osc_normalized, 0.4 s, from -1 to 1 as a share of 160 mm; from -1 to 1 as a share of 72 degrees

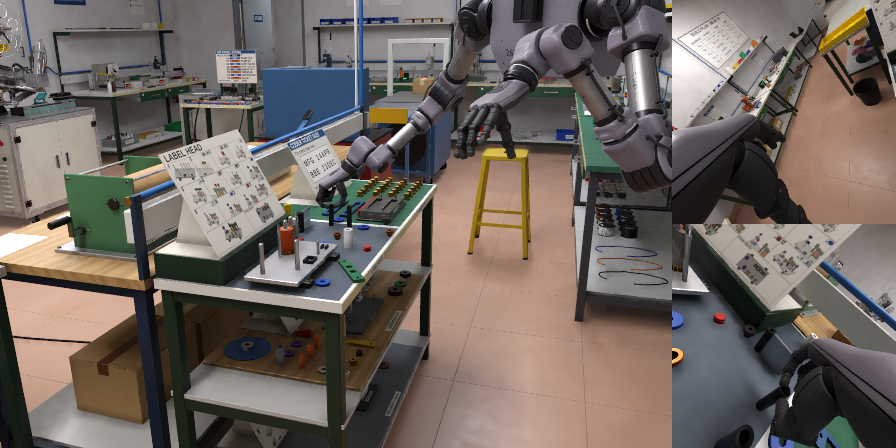R 290 -626 858, 3 -2 -100, 87 -50 4, 6, tips 16 31 108, 22 60 110, 5 44 74, -11 40 66, -27 37 60. L 438 231 1196, 13 16 -98, -99 11 -12, 96, tips 15 12 123, 26 -105 124, 5 -106 125, -16 -106 122, -40 -102 103. Base. Camera 1271 1083 1424, -48 -82 -30, -86 51 -2

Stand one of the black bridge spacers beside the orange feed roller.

[0.000, 0.000, 0.000, 0.000, 0.000, 0.000, 0.96, 0.002, 0.016, -0.013, -0.003, -0.018, -0.019, 0.000, 0.000, -0.012, 0.000, 0.000, -0.013, 0.000, 0.000, -0.013, 0.000, 0.000, 0.000, 0.000, 0.000, 0.000, -1.00, 0.000, 0.000, 0.000, 0.000, 0.000, 0.000, 0.000, 0.000, 0.000, 0.000, 0.000, 0.000, 0.000, 0.000, 0.000, 0.000, 0.000, 0.000]
